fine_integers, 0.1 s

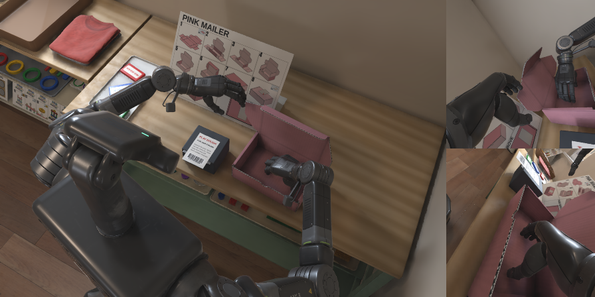R 514 -46 756, 18 2 -98, -1 100 2, 85, tips 14 -4 124, 20 95 125, 4 96 125, -12 97 122, -28 97 106. L 518 179 942, 35 -48 -80, -54 60 -59, 62, tips 15 -8 125, 21 -85 126, 4 -86 125, -12 -86 121, -27 -84 111. Base. Camera -81 -317 1924, 40 35 -84, 67 -74 1
51447,-4622,75633,-183,29588,250,8462,1446,-405,12362,1956,9537,12486,400,9578,12515,-1235,9656,12195,-2753,9678,10618,51794,17905,94161,-9842,26527,-8939,6219,1496,-837,12466,2087,-8532,12574,409,-8581,12539,-1218,-8597,12120,-2661,-8401,11058,0,0,0

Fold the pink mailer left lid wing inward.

51263,-4876,74453,-225,29657,187,8236,1543,-188,12408,2064,9476,12551,403,9520,12515,-1231,9588,12192,-2778,9620,10640,52249,18115,93403,-12143,26492,-9424,6264,1454,-765,12490,2088,-8525,12577,384,-8603,12562,-1221,-8577,12119,-2661,-8400,10958,7,5,1
